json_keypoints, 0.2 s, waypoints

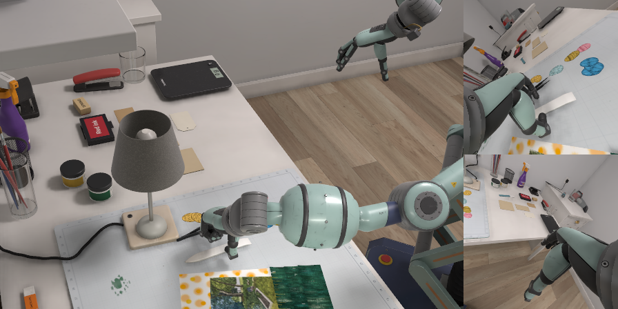R 452 43 220, 0 0 -100, 100 0 0, 96, tips 15 -12 123, 21 106 124, 4 106 125, -13 107 122. L 612 573 23, 5 5 -100, -83 56 -2, 22, tips 17 -21 106, 17 -73 108, 6 -44 74, -10 -41 66. Camera 296 1382 984, 27 -73 -63, -92 -38 4
{"right": {"points": [451.8, 43.1, 339.9, 393.8, 43.1, 219.9, 509.8, 43.2, 219.9], "thumb": [14.9, -12.0, 123.1], "index": [21.1, 105.6, 124.2], "middle": [3.9, 106.3, 125.3], "ring": [-12.6, 106.7, 121.6]}, "left": {"points": [606.0, 567.0, 142.7, 595.1, 584.8, 22.7, 629.7, 561.2, 23.4], "thumb": [16.6, -21.3, 106.3], "index": [16.6, -72.5, 107.6], "middle": [6.0, -43.9, 74.4], "ring": [-9.6, -40.6, 66.4]}}

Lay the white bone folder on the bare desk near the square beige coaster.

{"right": {"points": [451.6, 43.2, 339.9, 393.8, 43.3, 219.8, 509.8, 43.4, 219.9]}, "left": {"points": [604.2, 567.2, 127.8, 593.6, 584.9, 7.8, 628.0, 561.4, 8.5], "thumb": [16.5, -21.8, 106.8], "index": [16.4, -72.6, 107.7], "middle": [6.0, -43.9, 73.8], "ring": [-9.6, -40.6, 66.6]}}
